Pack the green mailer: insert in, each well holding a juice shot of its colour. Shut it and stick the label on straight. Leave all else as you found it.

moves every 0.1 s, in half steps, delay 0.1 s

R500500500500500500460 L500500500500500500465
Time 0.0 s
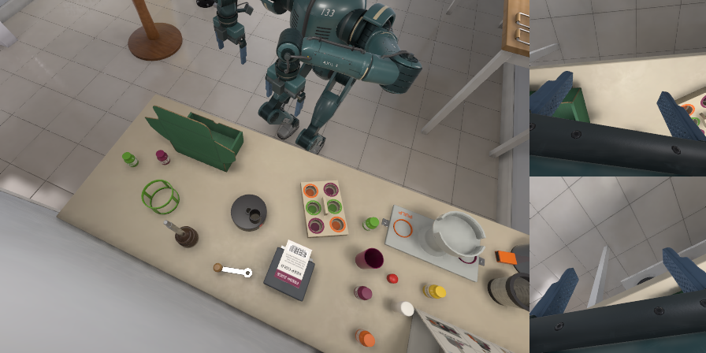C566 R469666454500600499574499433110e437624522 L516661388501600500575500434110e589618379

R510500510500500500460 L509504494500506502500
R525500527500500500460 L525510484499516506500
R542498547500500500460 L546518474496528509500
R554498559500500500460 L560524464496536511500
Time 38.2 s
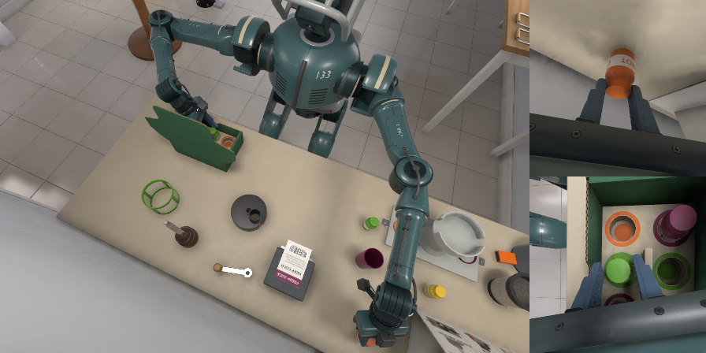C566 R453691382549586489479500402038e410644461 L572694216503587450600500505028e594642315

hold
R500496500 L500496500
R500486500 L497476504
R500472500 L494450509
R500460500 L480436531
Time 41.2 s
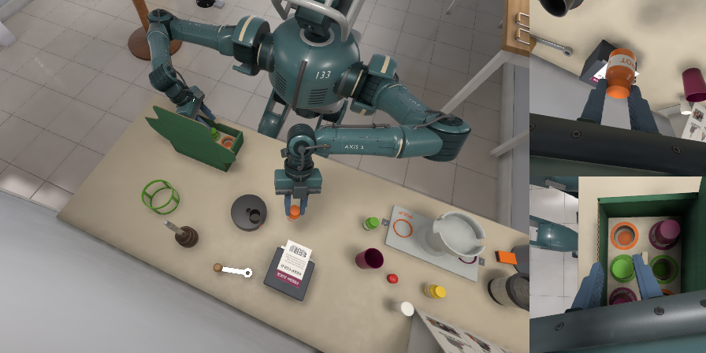C566 R453679383549586489479500402038e409642462 L521661296502587450600500505028e594609325

B486482500
B482478500
B480474500
B477470500
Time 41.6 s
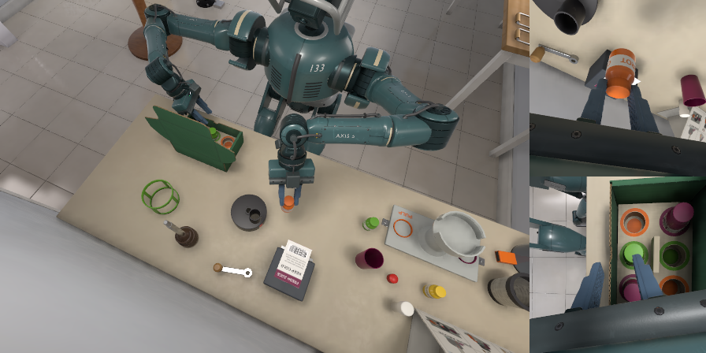C566 R448679392549586490479500402038e403642472 L516661305502587450600500505028e589609335

B475468500
B473465500
B472464500
B471462500
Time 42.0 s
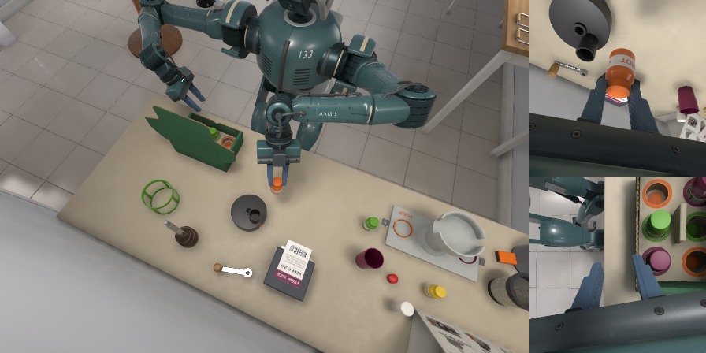C566 R439679407549586489479500402038e395642488 L508661321502587450600500505028e580609351

B471462500
B471462500
B471463500
B472464500
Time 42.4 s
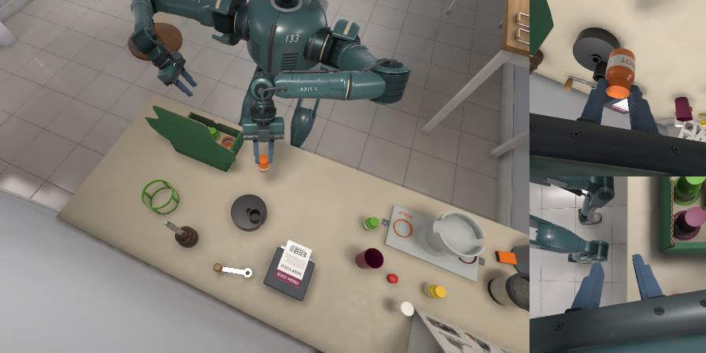C566 R429679425549586489479500402038e385642506 L498661339503587450600500505028e570609369

B473466500
B475468500
B478471499
B481475499
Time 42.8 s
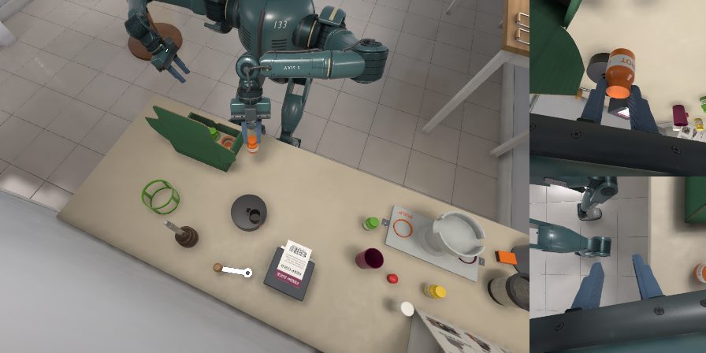C566 R421679442549586489479500402038e377642522 L489661355503587450600500505028e562609384

B484479500
B487484501
B491488500
B495493500
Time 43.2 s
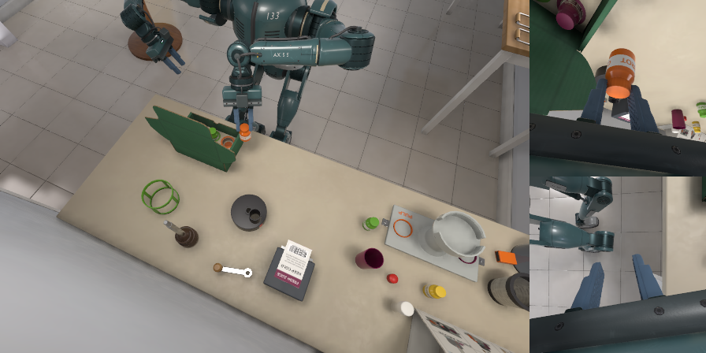C566 R416679451549586489479500402038e372642530 L484661364503587450600500505028e557609393

hold
hold
hold
hold
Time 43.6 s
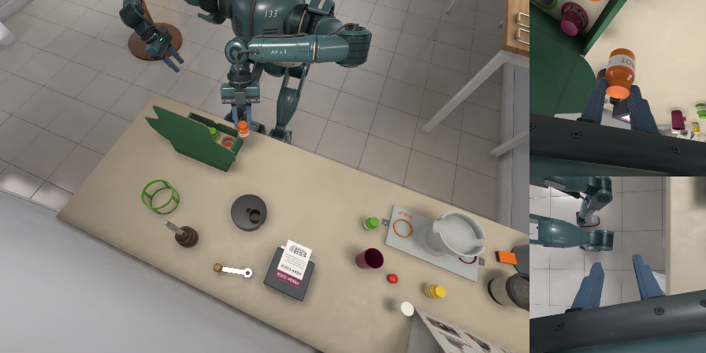C566 R415679452549586489479500402038e372642530 L484661365502587450600500505028e557609393

R498500498500498502506 L498500502
R496502479498490512500 L484508509
R492502458496482522500 L468520518
R488504443494474531500 L448532529
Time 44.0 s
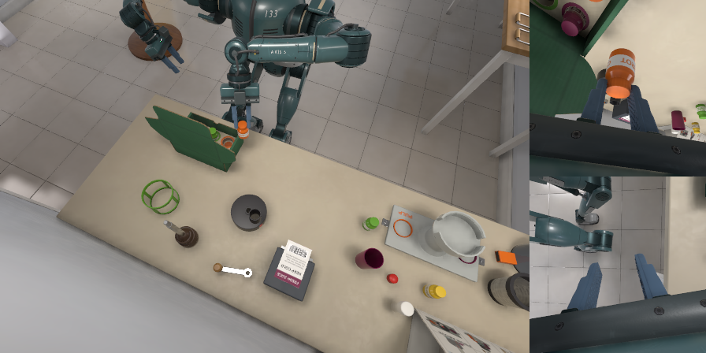C566 R415679449545589491484498401044e370641524 L481662367503587450600500505028e554610393

R486504434493470537500 L436540535
R485502430493468539500 L439548533
R483500430493468537500 L452554526e445516500
R485500428493468537500 L470560517e462520497
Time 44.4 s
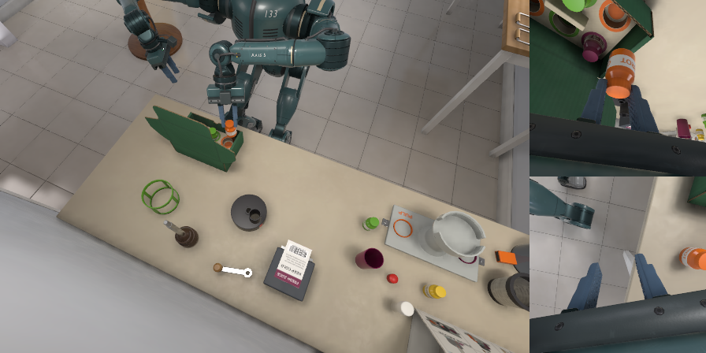C566 R412680435522597493507492401044e369638504 L469672373503587450600500505028e540613392

R485500428493468539500 L486560510e477524494
R485500428493468539500 L495550503e489522494
R485500428493468539500e520478428 L498536500
R486498426493468539500e523478431 L500518500
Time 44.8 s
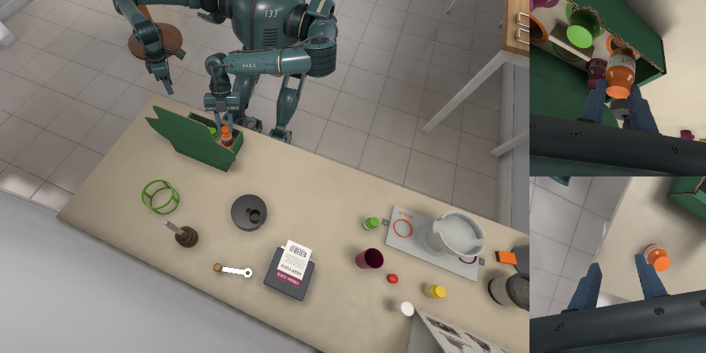C566 R409680420496599490532492406044e373633487 L466683375503587450600500505028e537617391

R485498428493470537500e524480439 L502506500
R488498443494474529500
R492498458496482522500
R496498477498490512500
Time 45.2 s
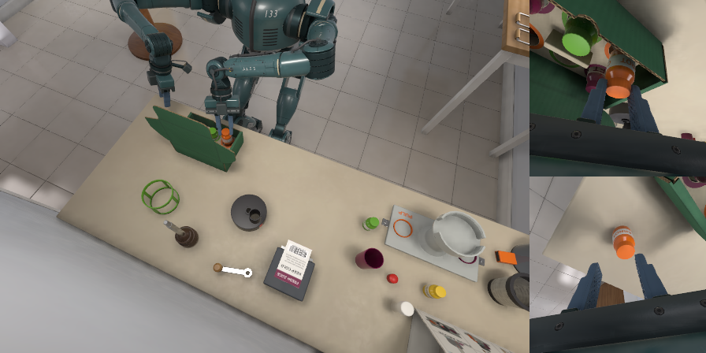C566 R406679406474595483552499415044e377630476 L466685375502587450600500505028e537618391

hold
hold
hold
R496518499 L498506498
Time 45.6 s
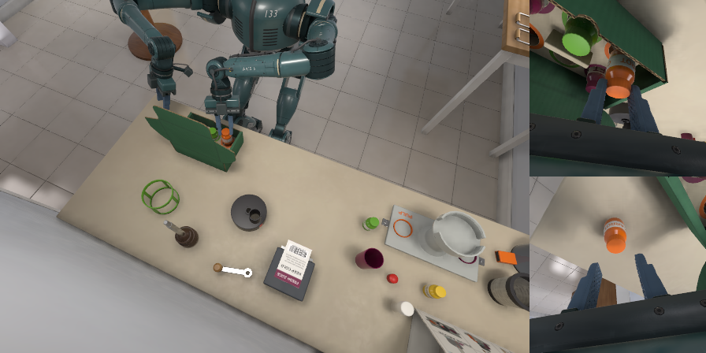C566 R406679404471594482554500416044e378630476 L466685375502587450600500505028e537618391

R494534497 L498514498
R493542497 L498520500
R494538497 L500518500
R494532499 L500518500
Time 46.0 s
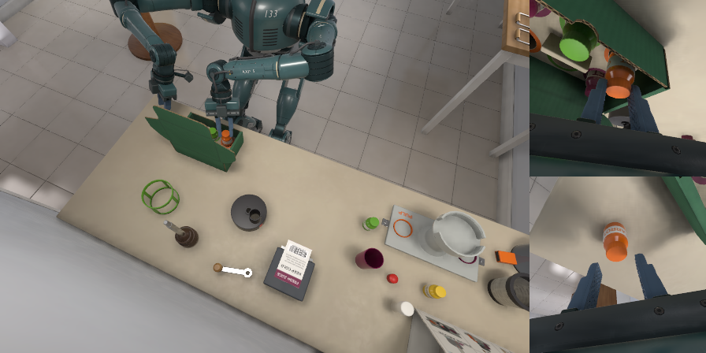C566 R405687404472594482554500416044e377634475 L466688374503587450600500505028e536620390

R496528499 L500520500
R496524497 L500522500
R496522497 L500520500
R498514500
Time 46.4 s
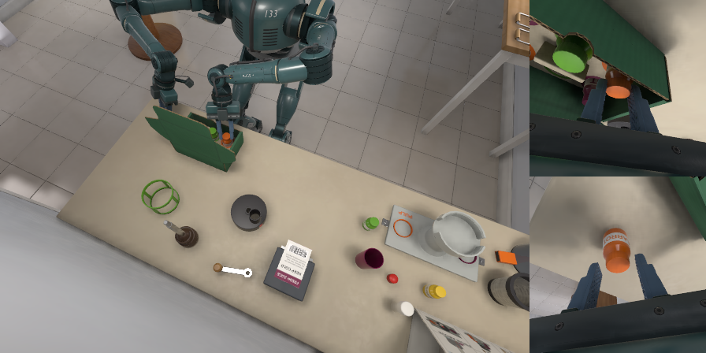C566 R404692403472594482554500416044e377636475 L466692374502587450600500505028e535622390

hold
L500502500
hold
R500500500500500500480 L500502500500500500510
hold
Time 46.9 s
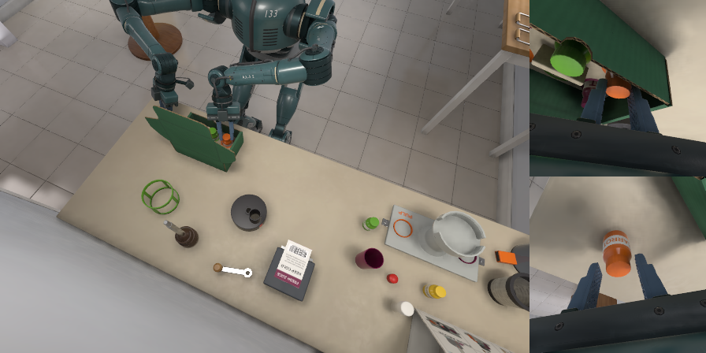C566 R404693403472594482554500416044e377636475 L466692374502587450600500505028e535622390

hold
hold
hold
hold
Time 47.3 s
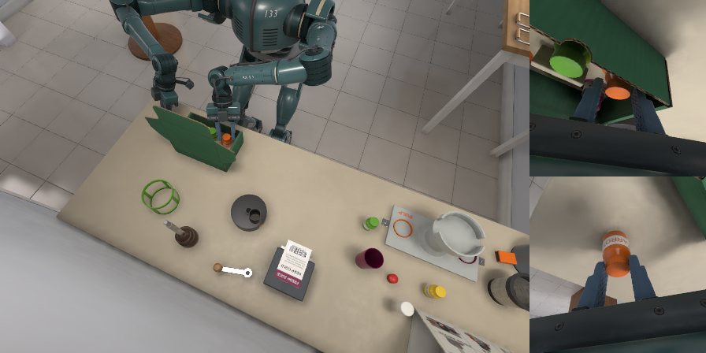C566 R404693403472594482554500416028e377636475 L466693374502587450600500505038e535622390

R500496498500500500496 L500496500
R500478498 L500476500
R503456494 L504456499
R516436483500496500500 L525444486
R529426465500494502500 L549448469e559470501
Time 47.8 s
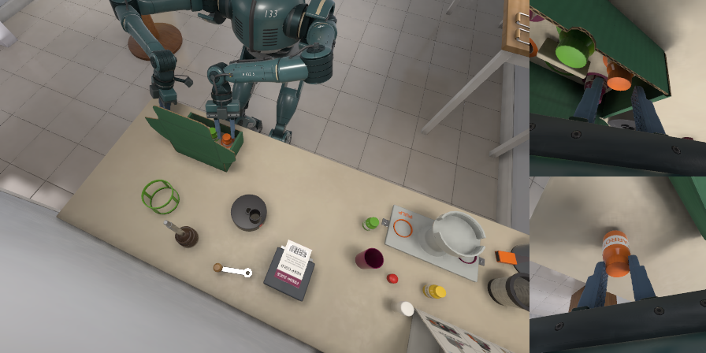C566 R404687402472594481554500416028e378633474 L467687374502586450600500505038e539619390

R540428449500492502500 L572466455e578480498
R548436440500490500500 L583488447e588496496
R553444433500490500500 L590498444e594510497
R556450431500490500500 L590500442e593510503
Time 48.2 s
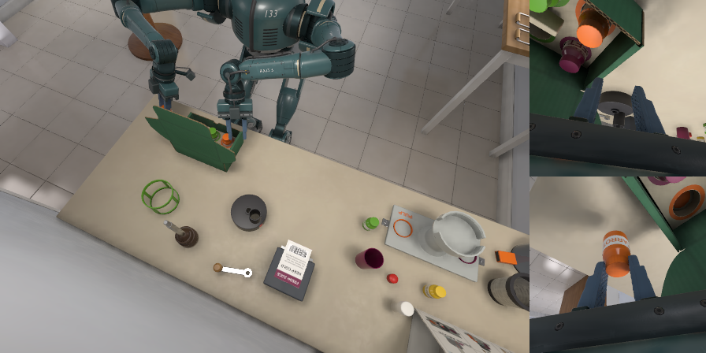C566 R413672392473594480560500420028e387626462 L482681365502587450600500505038e557617390

R558466428500488500500 L590498442e590512509
R558486428498488500500 L590498444e587514514
R550522440498490500500 L590498444e582516518
R537550454500492500500 L590498442e577518521
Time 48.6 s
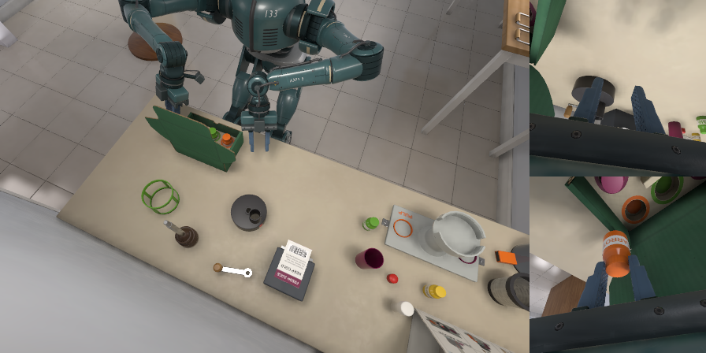C566 R426667377475594478566500425028e400625450 L502680353502587450600500505038e576620393

R521564473 L590498444e573518524
R510564488 L590500444e567520525
R503552496498500500500 L590498444e560520526
R500538498 L590498442e552522524
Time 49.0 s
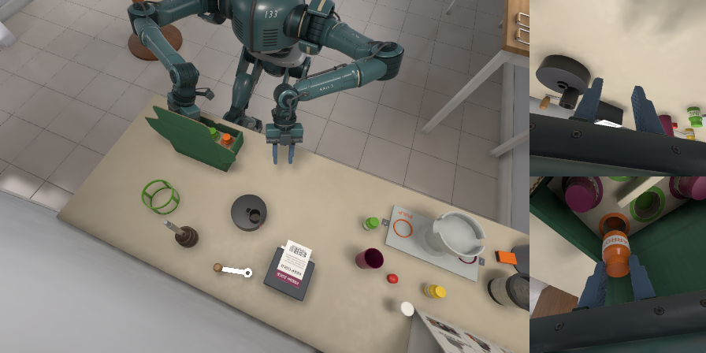C566 R430679372475594477568500427028e402631447 L521680341502587450600500505038e590624398

R500520500 L590498444e548520525
L592498444e542518524
L590498444
L590498442
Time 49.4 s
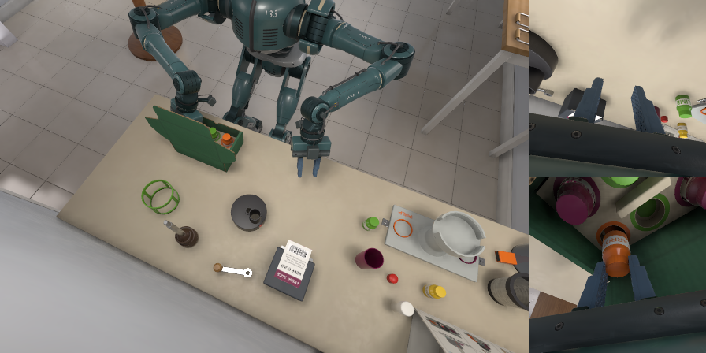C566 R430683372475594477568500427028e402632447 L541680329502587451600500505038e599628403

L590498444
L590498444
L588500445e511508508
L588498443e504504503
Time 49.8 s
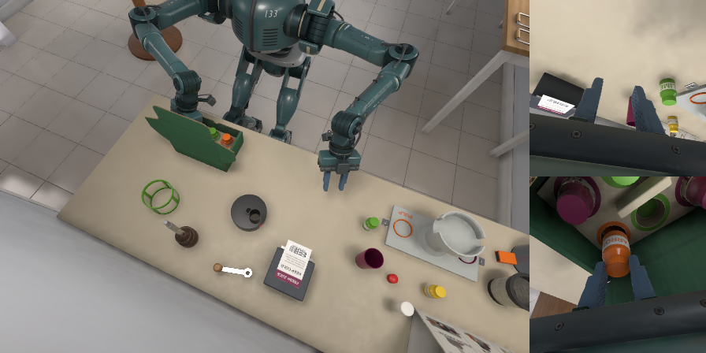C566 R430683372475594477568500427028e402632447 L560680318502587451600500505038e603632406

L590498444e498500500
L590498446
L583498449
L574498453
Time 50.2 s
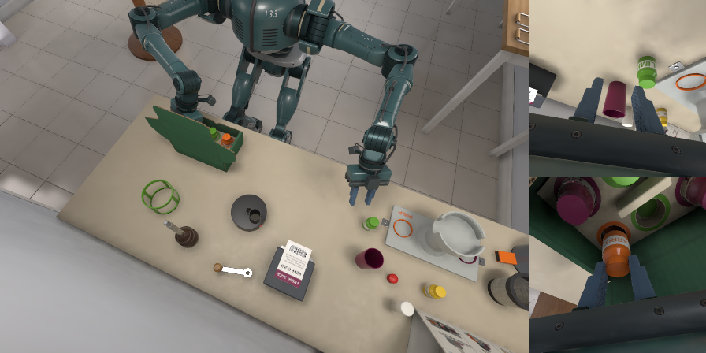C566 R430683372475594477568500427028e402632447 L579679306502587451600500505038e601632404

L556500464
L537500476498498500500
L519500487
L507498495
